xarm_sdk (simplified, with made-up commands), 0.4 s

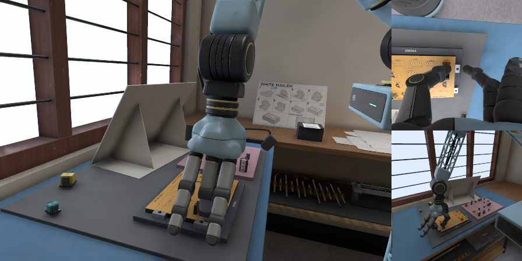R 463 381 73, 0 9 -100, -4 100 9, 27, tips 0 -25 175, 30 118 163, 0 25 178, -30 119 162. Base. Camera 346 827 330, 33 -92 -23, -94 -35 6
arm.set_servo_cartesian([463.1, 381.3, 73.4, 175.0, 0.4, -177.5])
arm.set_gripper_position(148)
arm.move_thumb(0.0, -25.0, 174.7)
arm.move_index(30.3, 117.6, 163.1)
arm.move_middle(0.0, 24.8, 177.6)
arm.move_ring(-30.3, 118.7, 162.2)
base.move(0.0, 0.0, 0.0)

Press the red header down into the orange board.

arm.set_servo_cartesian([463.8, 377.8, 93.9, 174.1, -0.2, -176.4])
arm.set_gripper_position(133)
arm.move_thumb(0.0, -24.7, 175.4)
arm.move_index(30.3, 123.1, 157.7)
arm.move_middle(0.0, 22.6, 177.8)
arm.move_ring(-30.3, 123.7, 158.2)
base.move(0.1, 0.0, 0.0)
